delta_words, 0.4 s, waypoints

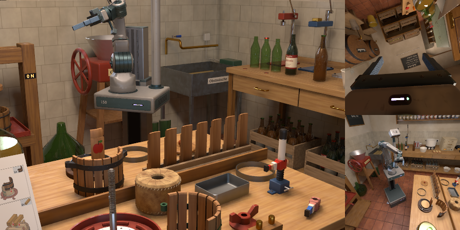R -416 143 1985, -71 29 -64, 60 -24 -77, 110. Base. Camera 681, 0 27 96, 100 0 0

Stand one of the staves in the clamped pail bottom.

R right 0 B554506640
